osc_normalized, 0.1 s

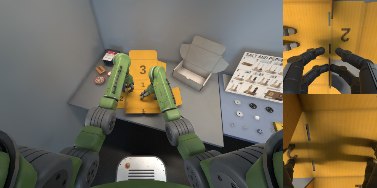R 543 -86 8, 2 0 -100, 0 100 0, 126, tips 18 -91 136, 18 89 138, -18 89 140, -18 -84 141. L 578 99 63, 3 0 -100, 3 100 0, 20, tips 18 18 147, 18 -18 147, -18 -7 141, -18 7 140. Base. Head 0 57. Camera 100 0 733, 54 0 -84, 0 -100 0

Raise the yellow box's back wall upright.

[0.006, -0.001, 0.049, -0.001, 0.000, -0.014, -1.00, 0.000, 0.000, 0.000, 0.000, 0.000, 0.000, 0.000, 0.000, 0.000, 0.000, 0.000, 0.000, -0.043, 0.001, -0.041, -0.002, -0.011, -0.001, 0.68, 0.000, 0.000, 0.000, 0.000, 0.000, 0.000, 0.000, 0.000, 0.000, 0.000, 0.000, 0.000, 0.000, 0.000, 0.000, 0.000, 0.000]
